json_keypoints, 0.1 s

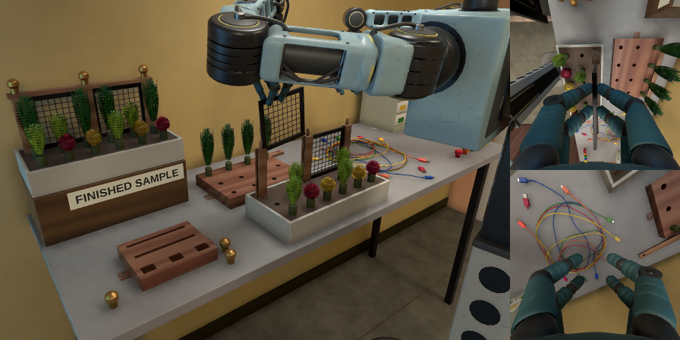R 483 -289 254, 0 0 -100, 64 77 0, 32, tips 19 -24 131, 19 24 131, -19 24 131, -19 -24 131. L 421 164 320, -2 -9 -100, 98 -19 0, 1, tips 19 8 132, 19 -9 132, -19 -9 131, -19 9 130. Base. Camera -190 871 552, 63 -66 -41, -73 -69 0
{"right": {"points": [482.8, -288.8, 373.9, 466.3, -308.6, 253.9, 499.5, -268.6, 254.0], "thumb": [18.6, -24.0, 130.9], "index": [18.6, 24.2, 131.0], "middle": [-18.6, 24.3, 130.9], "ring": [-18.6, -24.1, 131.0]}, "left": {"points": [423.2, 174.5, 439.8, 431.7, 161.6, 320.3, 410.8, 165.7, 320.3], "thumb": [18.7, 8.3, 131.5], "index": [18.6, -9.2, 131.9], "middle": [-18.6, -8.7, 131.2], "ring": [-18.6, 9.0, 130.5]}, "base": [0.0, 0.0, 0.000]}

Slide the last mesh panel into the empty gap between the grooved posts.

{"right": {"points": [483.1, -288.8, 373.7, 466.6, -308.7, 253.7, 499.8, -268.7, 253.8], "thumb": [18.6, -23.9, 130.8], "index": [18.6, 23.6, 131.1], "middle": [-18.6, 23.9, 130.9], "ring": [-18.6, -23.5, 130.9]}, "left": {"points": [422.3, 162.2, 436.6, 431.5, 154.6, 316.7, 411.4, 158.4, 316.7], "thumb": [18.7, 1.1, 128.5], "index": [18.6, 3.4, 126.1], "middle": [-18.6, 1.5, 126.3], "ring": [-18.6, -0.2, 126.5]}, "base": [0.0, 0.1, 0.000]}
